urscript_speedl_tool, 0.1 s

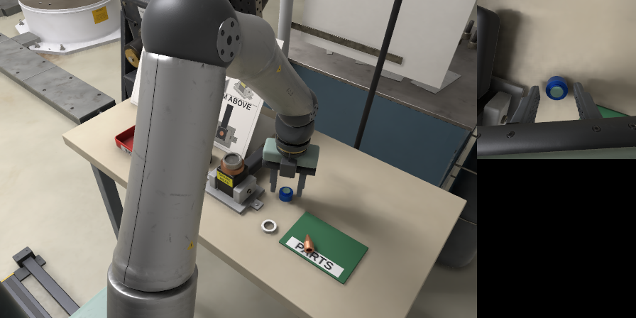R 110 645 601, 0 100 0, 97 0 -24, 47. Camera 674, 0 68 73, 100 0 0

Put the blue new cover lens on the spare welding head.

speedl(in_tool([-0.005, 0.000, 0.012, 0.00, 0.00, 0.00]), a=5)
rq_move(145)
